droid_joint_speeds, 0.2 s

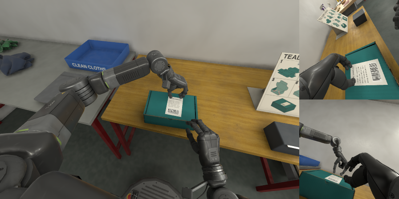R joints 34 48 -90 134 105 64 -67, 354 -38 145, 75 52 -41, 47 2 88, 17, tips 15 30 124, 24 63 125, 6 63 125, -10 40 66, -21 39 59. L joints 71 29 -67 89 76 -65 -12, 531 43 111, 1 2 -100, -44 90 2, 34, tips 15 -22 125, 24 -71 125, 7 -71 125, -10 -40 66, -21 -39 60. Torso joints 268. Base. Head 19 46. Camera 98 25 574, 61 22 -76, 32 -95 -2

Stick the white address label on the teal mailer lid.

[0.00, 0.00, 0.00, 0.00, 0.00, 0.00, 0.00, 0.81, 0.000, 0.000, 0.000, 0.000, 0.000, 0.000, 0.000, 0.000, 0.000, 0.000, 0.000, 0.000, 0.000, 0.000, 0.000, 0.14, 0.26, 0.13, 0.36, 0.17, -0.23, 0.13, 0.64, 0.000, 0.000, 0.000, 0.000, 0.000, 0.000, 0.000, 0.000, 0.000, 0.000, 0.000, 0.000, 0.000, 0.000, 0.000, 0.000, 0.000, 0.000, 0.00, 0.00, 0.00]
